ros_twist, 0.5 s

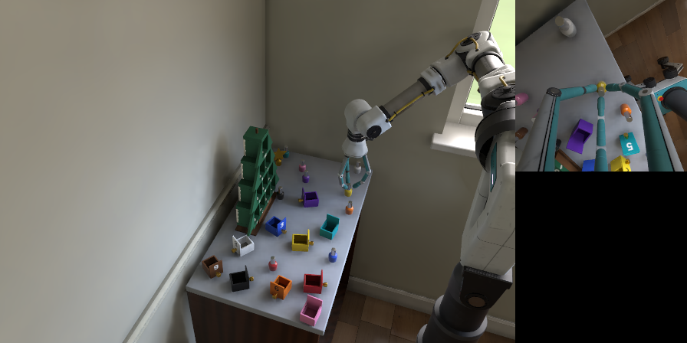R 374 -489 829, -1 0 -100, -52 86 0, 21, tips 0 -16 200, 15 8 200, -15 8 200. Base. Camera 210 758 1912, 29 -71 -64, -93 -37 -1

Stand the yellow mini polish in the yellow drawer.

twist: {linear: {x: 0.000, y: 0.000, z: 0.000}, angular: {x: 0.00, y: 0.00, z: 0.00}}
gripper: {position: 0.000}
thumb: {thumb_x: 0.000, thumb_y: 0.017, thumb_z: -0.003}
index: {index_x: -0.016, index_y: -0.010, index_z: -0.005}
middle: {middle_x: 0.018, middle_y: -0.010, middle_z: -0.005}
cmd_vel: {linear: {x: 0.000, y: 0.000}, angular: {z: 0.000}}
